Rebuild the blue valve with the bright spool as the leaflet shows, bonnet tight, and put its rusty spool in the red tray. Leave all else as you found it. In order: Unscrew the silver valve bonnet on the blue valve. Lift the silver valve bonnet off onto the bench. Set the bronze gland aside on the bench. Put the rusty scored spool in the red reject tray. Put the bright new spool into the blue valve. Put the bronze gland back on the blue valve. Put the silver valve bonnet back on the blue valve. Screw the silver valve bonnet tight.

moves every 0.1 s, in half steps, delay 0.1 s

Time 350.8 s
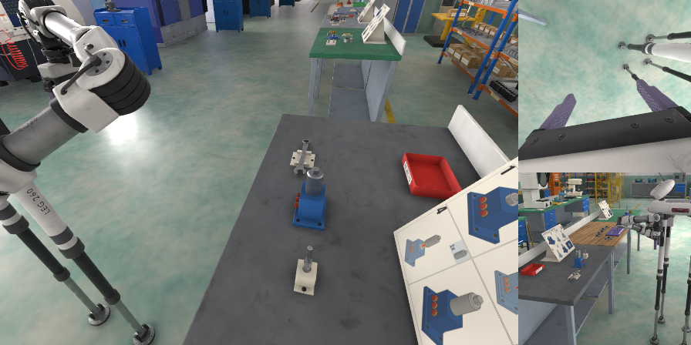C538 R374575426500600500462500408110e438538366

hold
B500501500
B501503501
B502506501
B502509502
B503513502
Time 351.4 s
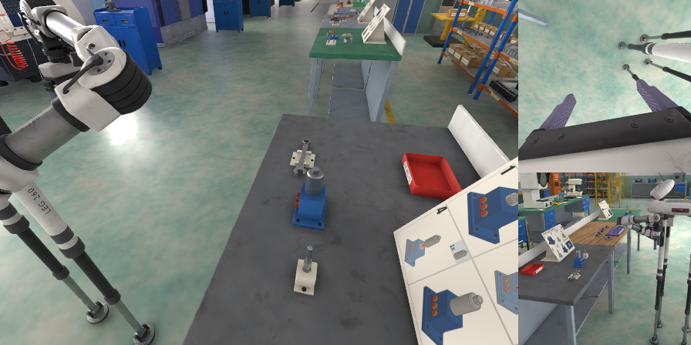C538 R375575427500600500462500407110e439538367

B504516503
B505519503
B506522504
B506525504
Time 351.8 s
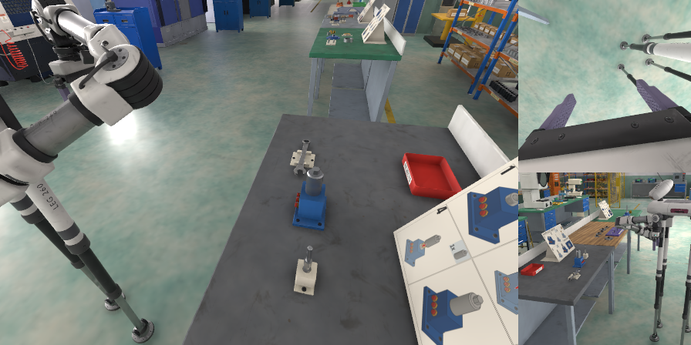C538 R378575433500600500463500407110e443538373

B507527504
B507529505
B508532506
B508535506
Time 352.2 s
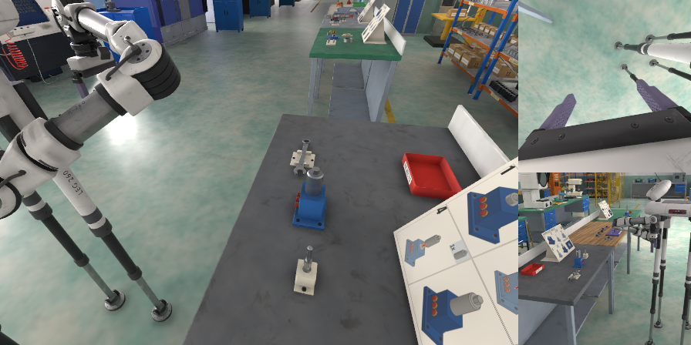C538 R384575443500600500464500407110e449538384

B509537506
B510538506
B510540507
B510542507
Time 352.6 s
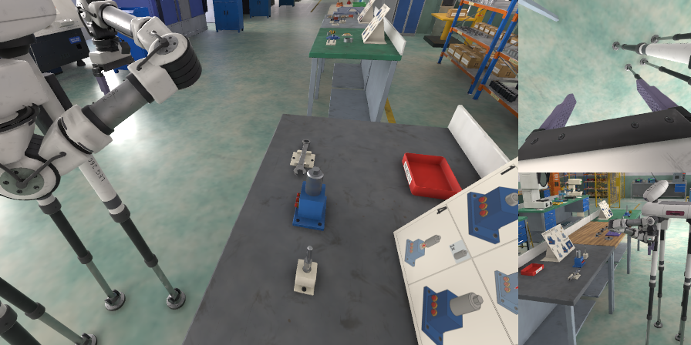C538 R391575457500600500466500406110e458538400

B511543508
B511544508
B511545508
B511546508
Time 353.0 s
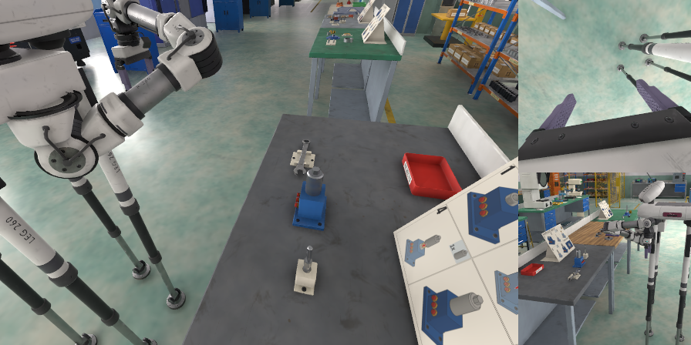C538 R400575474500600500468500405110e468538418

B512547508
B512547508
B512547508
B512547508
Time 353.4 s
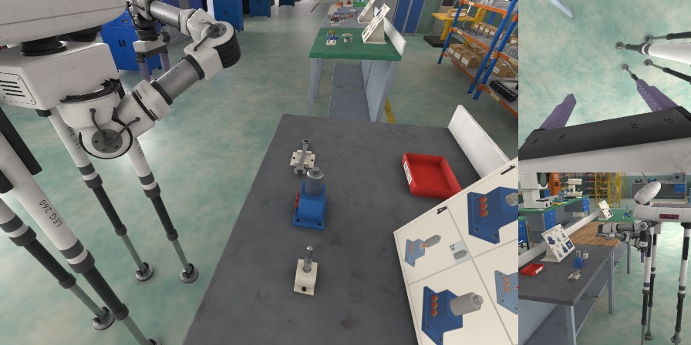C538 R409575493500600500470500405110e478538438

B511546508
B511545508
B511545508
B511544507
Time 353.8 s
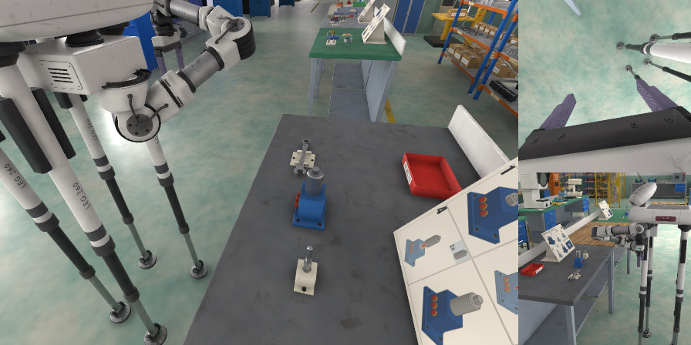C538 R419575513500600500473500404110e490538463

B511543507
B511542507
B510540507
B509538507
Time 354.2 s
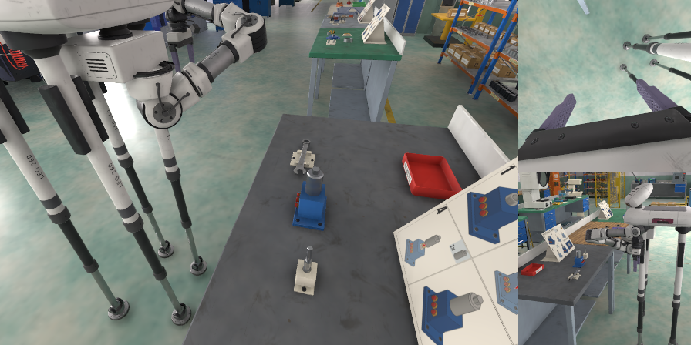C538 R425575528500600500474500403110e497538477

B509536506
B508534506
B508531505
B507529505
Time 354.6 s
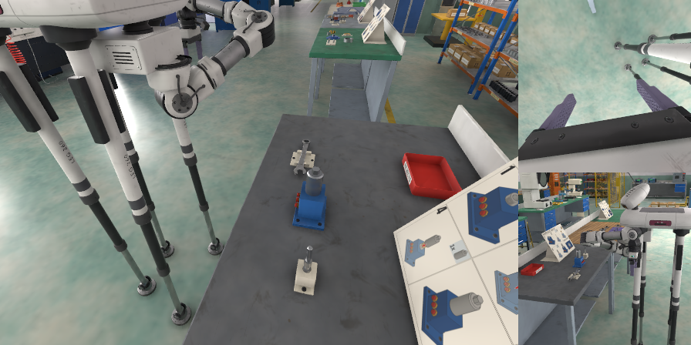C538 R432575543500600500476500403110e504538493

B507526505
B506524504
B505521503
B504518503
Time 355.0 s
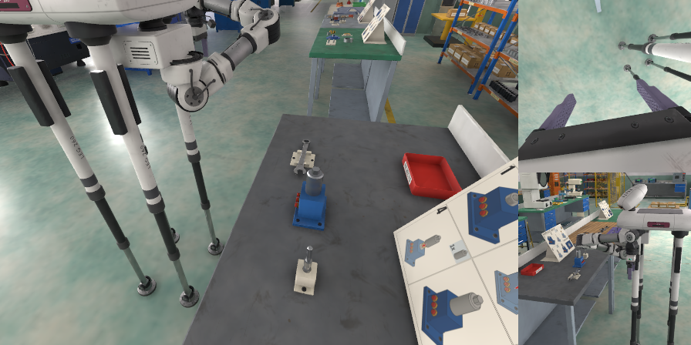C538 R436575555500600500478500403110e509538505

B504515503
B503512502
B503509501
B502505501
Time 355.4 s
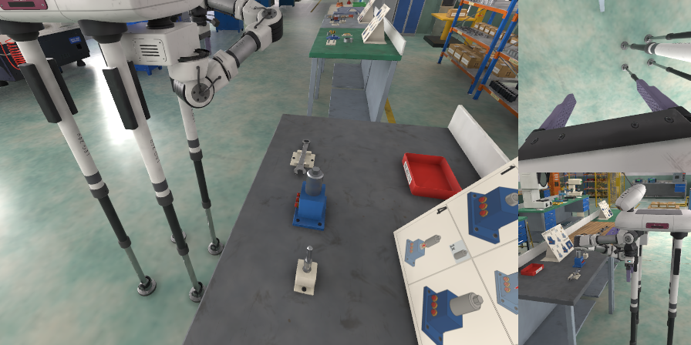C538 R439575561500600500478500402110e512538513

hold
hold
hold
hold
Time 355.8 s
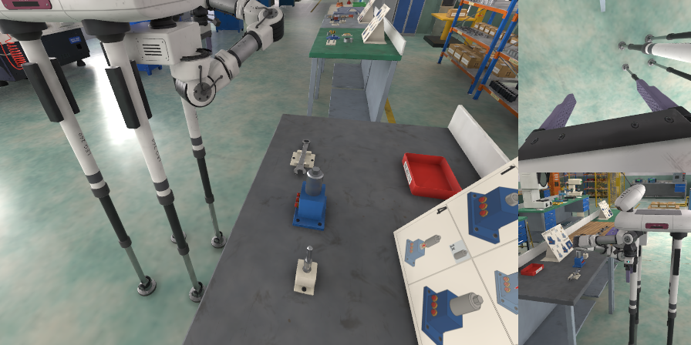C538 R439575562500600500478500402110e512538514

hold
R515500491500506500460
R534500482500512500460
R560500466500520500460
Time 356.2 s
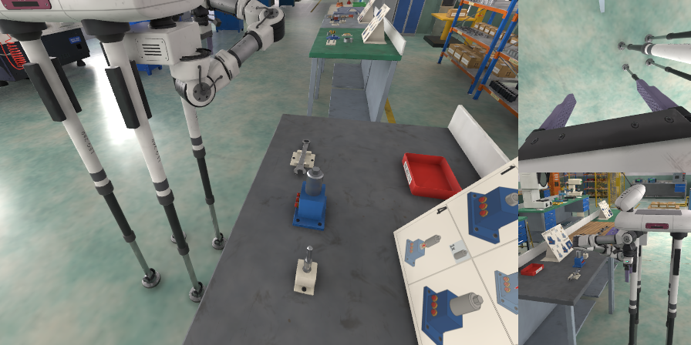C538 R441575561500600500476500403109e513538513

R579500455500526500461
R593498446500530500500
R599498444498532501500
R600500443498534501500
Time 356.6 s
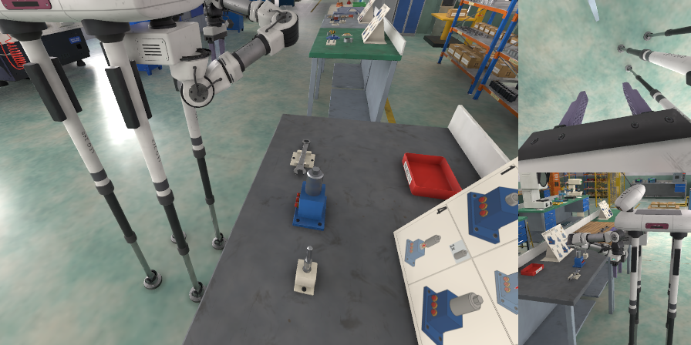C538 R458575551500600500458500409064e524539497

R600500443500534500500e541522396
R600500443499534498500e534524396
R600500443499534498500e519504384
R600500443499534498500e506488377
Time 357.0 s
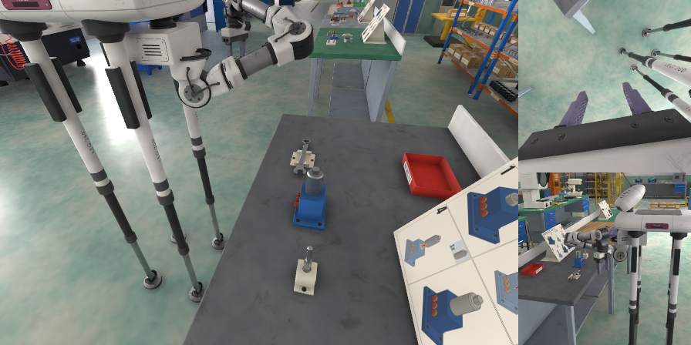C538 R479575540500600500436500423064e533544475

R602500442499534498500e501498383
R599500442500534500500e496508392
R599500442500534500500e481492391
R597500436499536498500e474488394
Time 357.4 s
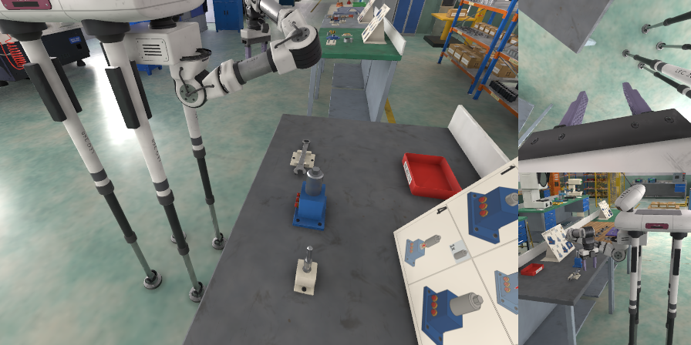C538 R500575527500600500419500441064e533544450

R592500429499538498500e474502401
R585502424500538500500e472510408
R581502418500538500500e454490401
R573502411499538498500e447486405
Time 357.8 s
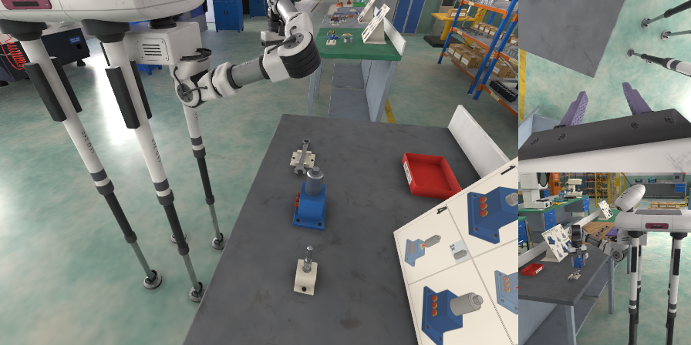C538 R519576512499600500406500465064e528544428

R566502406499538498500e449500413
R558504402500540500500
R549506397500540500500
R538504392500538500500e423488420
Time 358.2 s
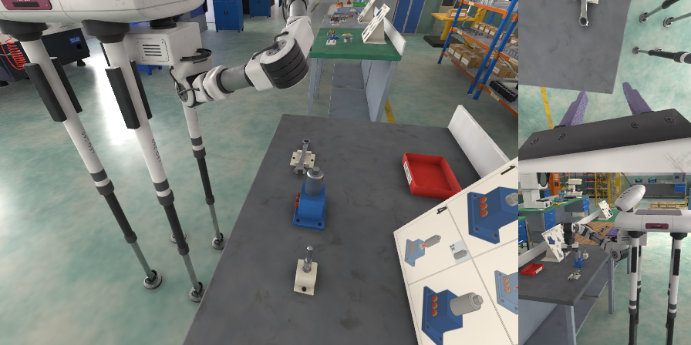C538 R534576489500600501400500497064e514545405

R529504390499538498500e414480425
R522504387499538498500
R515508385498538501500
R508508385498536501500
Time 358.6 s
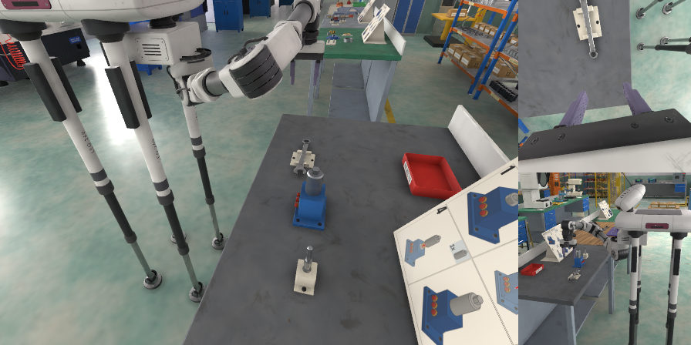C538 R539577469500600501402500521064e500543393

R501506386500534500500e401488450
R495506385500534500500e396484456
R494506384499534498500
R495508385500534500500
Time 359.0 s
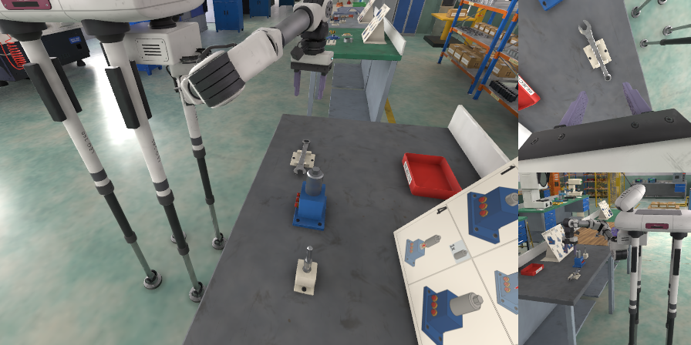C538 R539579444500600501411500546064e481543381

R495508385498534501500
R495506385498534501500e419486487
R495506385497534500500e421478493
R494506384499534498500e435492494
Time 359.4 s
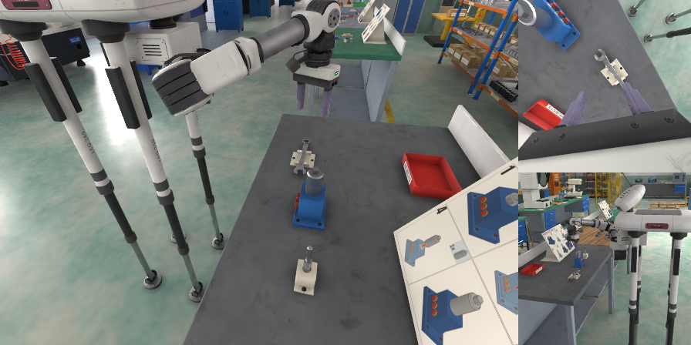C538 R538580420500600501425499566064e464545376

R495508385500534500500
R495508385500534500500
R493506386498534501500
R494506391498532501500
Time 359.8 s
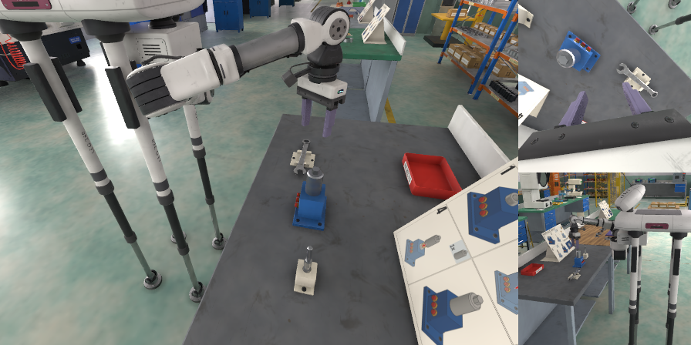C538 R536582393500600501447499585064e450546374

R496506400497528500500
R496506422499522498500
R498504448500516500500
R499502476
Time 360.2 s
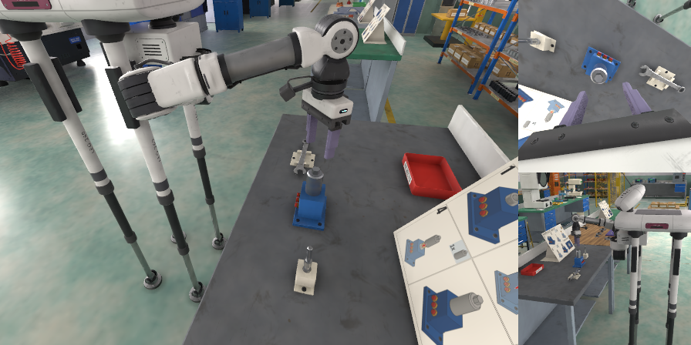C538 R536583377500600501461499592064e448547374

hold
R500500500
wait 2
R497512500500506500500
R494526499500512500500
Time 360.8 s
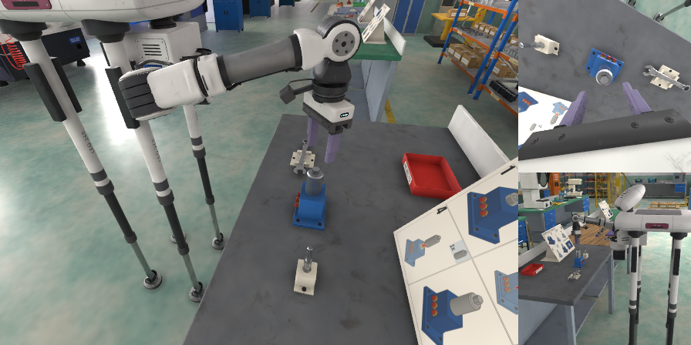C538 R536583375500600500463500593064e448547374

R494546499500514500500
R496558498500512500500
R497566500500508500500
R500566500
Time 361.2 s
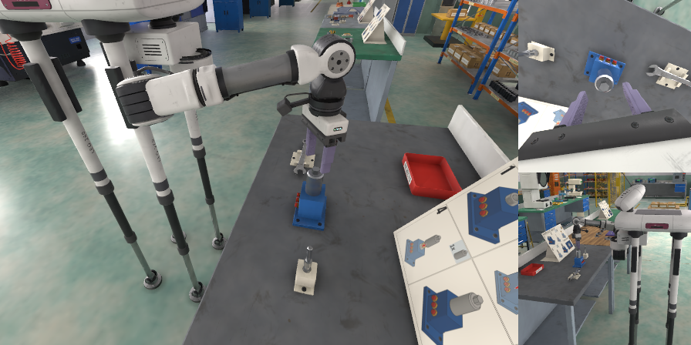C538 R535593375500600500472500596064e445552373

R501566502
R500564500
R500552500
R498536501
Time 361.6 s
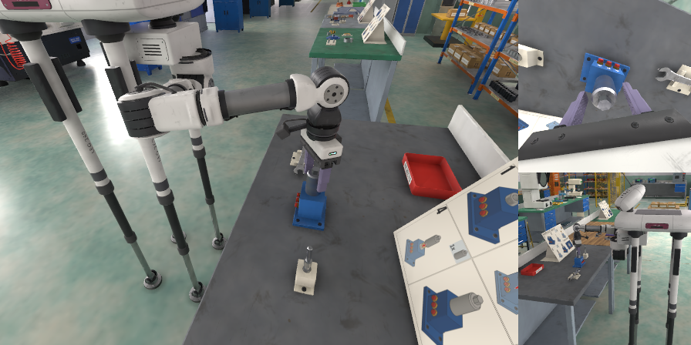C538 R535607375500600501472499596064e444558371

R500518500
hold
hold
R500500500500500500460
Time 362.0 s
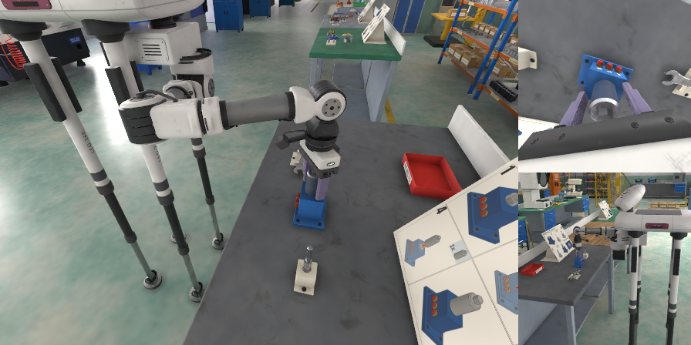C538 R535610375500600500472500596064e444559371

R500500500500500500460
R500500500500500500460
hold
R500500500500500500460
R500500500500500500460
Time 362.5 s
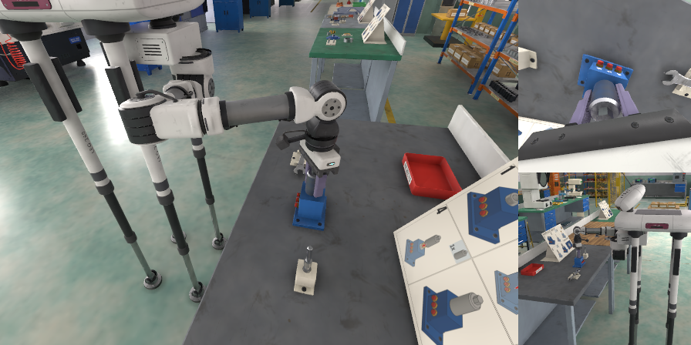C538 R535610375500600500472500596039e444559371

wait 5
R498500501500490500500
R498500501500480500500
R498500501500464500500
R500500500500452500500
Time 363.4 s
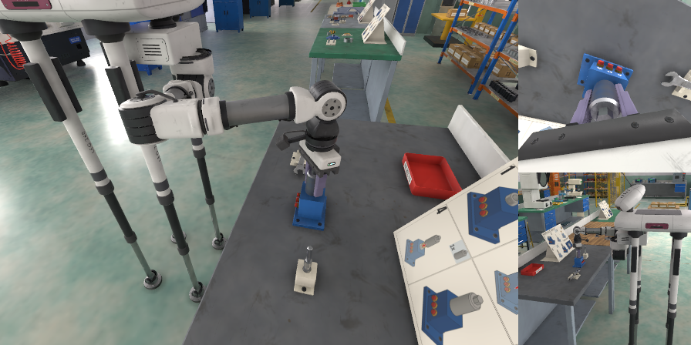C538 R535610375500600500468500595039e444559371

R500500500500440500500
R498500501500430500500
R500500503500418500500
R500500503500410500500
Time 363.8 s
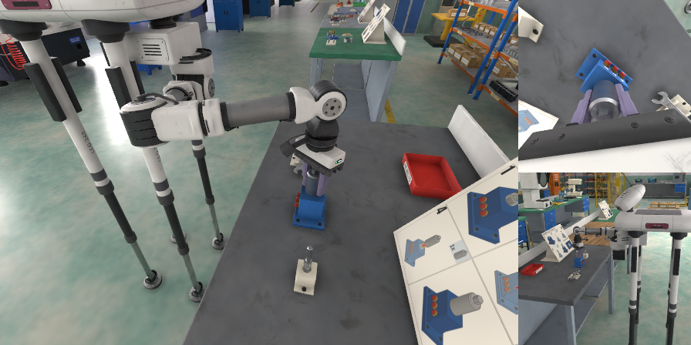C538 R535610375499600500429500571039e445561371

R500500503502400499500
R500500503502392499500
R500500503502386499500
R500500503502384499500
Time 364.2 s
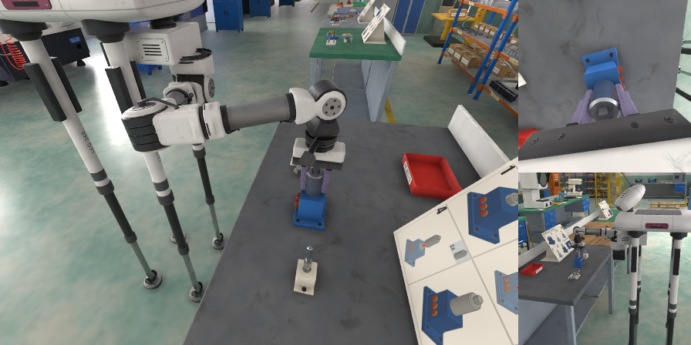C538 R535610375500600500401500515039e445563371

R500500503502382499500
R500500503502382499500e506520498
R500500503502382499500
R500500503501386502500
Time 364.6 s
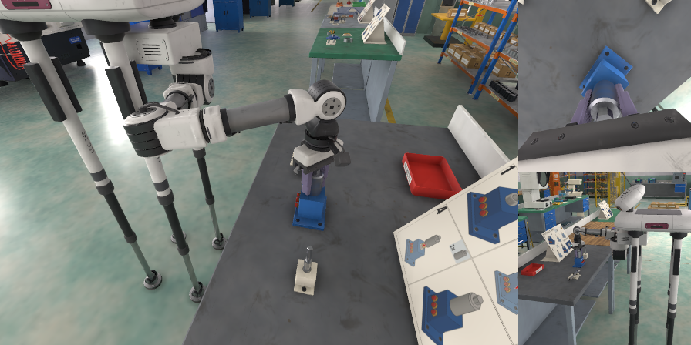C538 R535610375500600499424500435039e445566370

R500500503501406502500
R500500503501432502500
R500500503501462502500
hold
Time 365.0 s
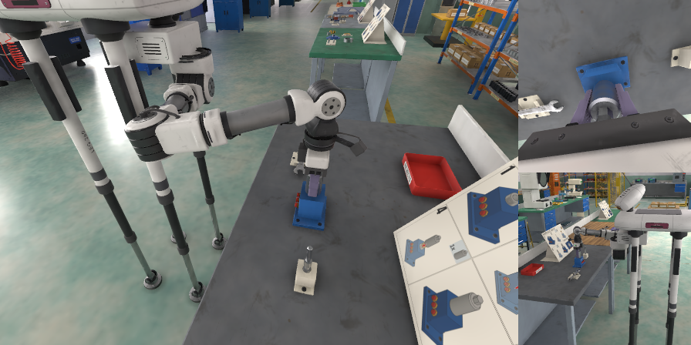C538 R535610375500600499485499401039e445568370

hold
hold
R500500503501500502510
hold
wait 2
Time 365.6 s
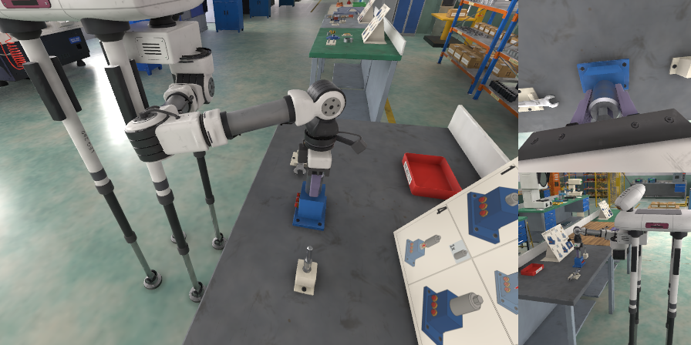C538 R535610375500600500488500401045e445568370

hold
hold
R500500500500514500500
R500500500500538500500
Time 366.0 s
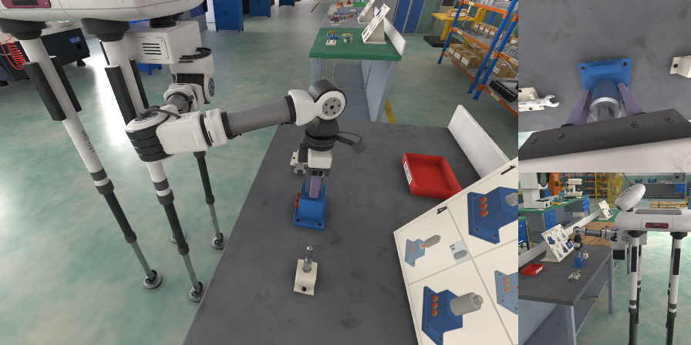C538 R535610375500600500488500401049e446568370

R500500500500568500500
R500500500500598500500
R500500500500614500500
R500500500500620500500
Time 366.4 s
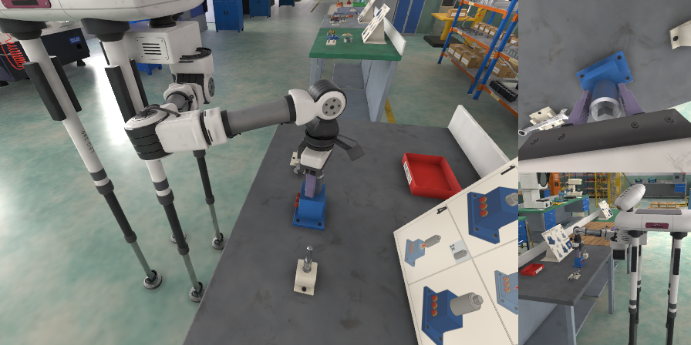C538 R535610375500600500445500417049e445567370

R500498500500622500500e498492501
R500498500500622500500
R500500500500622500500
R500500500500622500500
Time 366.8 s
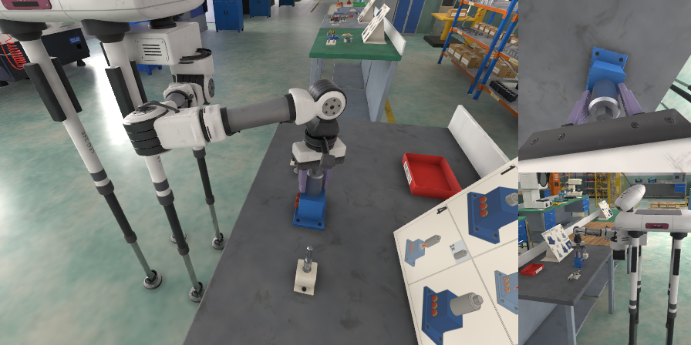C538 R535610375500600500400500500049e445564370

R500500500500622500500
R502500499500622500500
R500500500500622500500
R499500498500622500500
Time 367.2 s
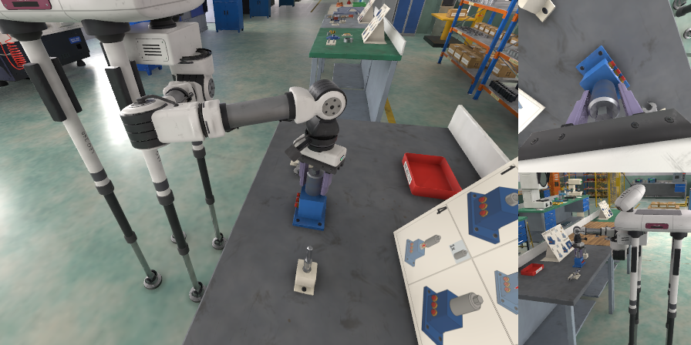C538 R535610375500600500429500570049e445561371

R500500500500622500500
R500500500500622500500e500486503
R500500500500622500500
R500500500500622500500
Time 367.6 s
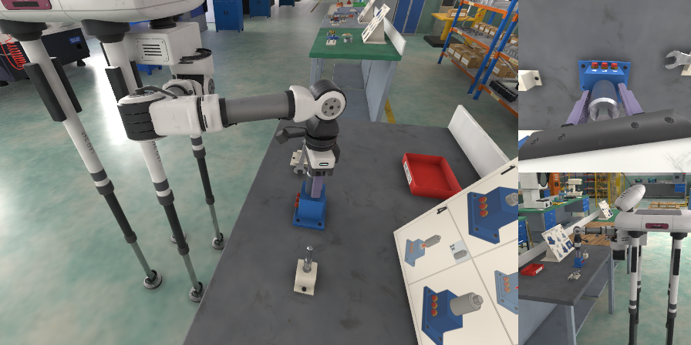C538 R535610375500600500521500598049e444557372

R500498500498622501500
R500498500500620500500
R500500500500620500500
R499500498500622500500
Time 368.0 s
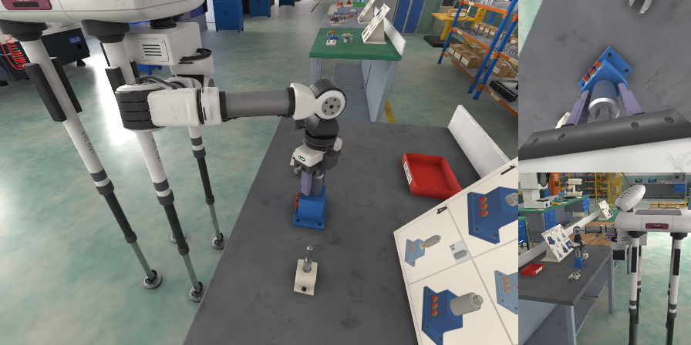C538 R535610375500600500583500556049e444552373

R500500500500622500500
R500500500500622500500
R500500500500622500500e503474508
R500500500500622500500
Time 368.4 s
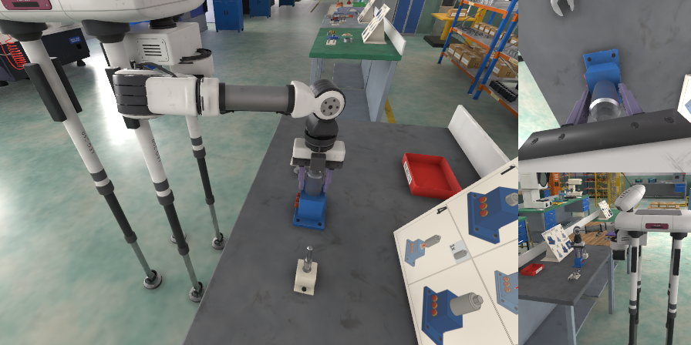C538 R535610375500600500592500461049e444545375

R500500500500608500500
R500500500500586500500
R502498499500556500460
R500500500500524500460
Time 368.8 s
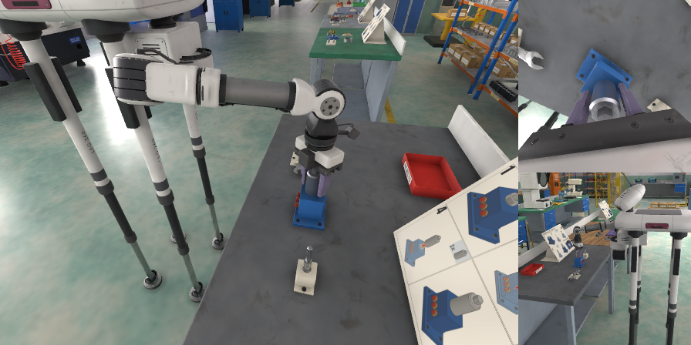C538 R535610375500600500548500413049e445540376

R500500500500506500460
hold
R500500500500500500461
hold
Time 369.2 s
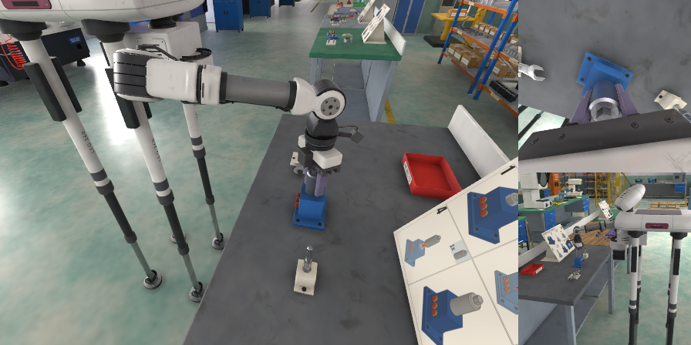C538 R535610375500600500538500408039e445539377

R500500500500486500500
R500500500500462500500
R500500500500432500500
R500500500500402500500
